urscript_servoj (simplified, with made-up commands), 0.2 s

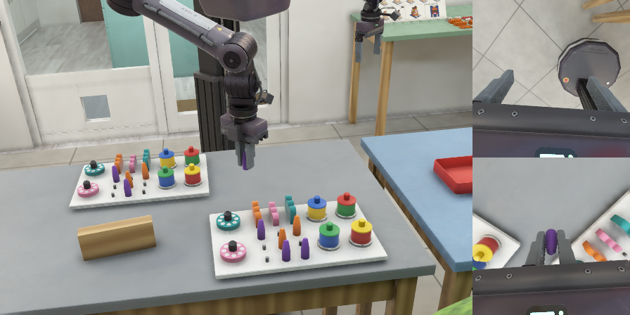R joints 79 77 -106 102 -64 -8 19, 390 -401 103, 0 0 -100, 100 8 0, 17. L joints -7 104 -21 134 -59 -8 130, 282 349 173, 0 0 -100, 0 -100 0, 110. Torso joints 817. Base. Camera 1132 -1156 686, -63 61 -47, 72 69 -5
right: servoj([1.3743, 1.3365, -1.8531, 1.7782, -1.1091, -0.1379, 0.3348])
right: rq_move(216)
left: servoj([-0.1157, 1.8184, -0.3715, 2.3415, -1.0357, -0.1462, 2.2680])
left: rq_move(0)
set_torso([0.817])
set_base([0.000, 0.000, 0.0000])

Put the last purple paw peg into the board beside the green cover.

right: servoj([1.3502, 1.4876, -1.8595, 1.8325, -1.0781, -0.1421, 0.2307])
right: rq_move(255)
left: servoj([-0.1165, 1.8174, -0.3701, 2.3410, -1.0370, -0.1466, 2.2678])
set_base([0.000, 0.000, 0.0001])
